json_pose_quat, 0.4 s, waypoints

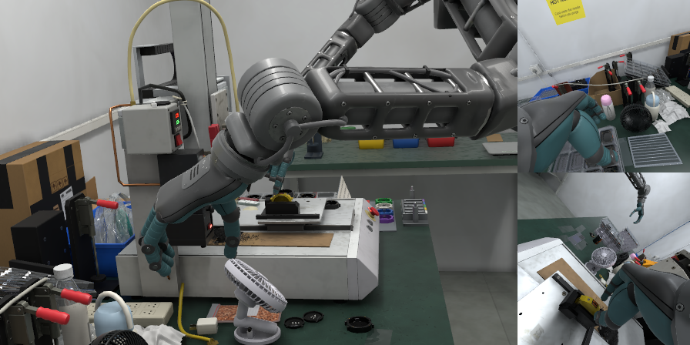R 485 -42 228, 22 14 -96, -30 95 7, 11, tips 15 28 124, 15 66 125, 7 43 74, -10 40 66. L 231 690 367, 16 -29 -94, -88 -48 0, 60, tips 15 -9 125, 21 -84 125, 5 -84 125, -13 -85 122. Base. Camera -168 1266 629, 46 -86 -24, -89 -46 -7
{"right": {"position": [0.485, -0.042, 0.228], "rotation": [0.123, -0.147, 0.980, 0.054], "gripper": 0.011, "thumb": [0.015, 0.028, 0.124], "index": [0.015, 0.066, 0.125], "middle": [0.007, 0.043, 0.074], "ring": [-0.010, 0.040, 0.066]}, "left": {"position": [0.231, 0.690, 0.367], "rotation": [0.086, 0.847, -0.505, 0.143], "gripper": 0.060, "thumb": [0.015, -0.009, 0.125], "index": [0.021, -0.084, 0.125], "middle": [0.005, -0.084, 0.125], "ring": [-0.013, -0.085, 0.122]}, "base": [0.000, 0.000, 0.000]}

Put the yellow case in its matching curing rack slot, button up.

{"right": {"position": [0.485, -0.042, 0.215], "middle": [0.007, 0.043, 0.073]}}
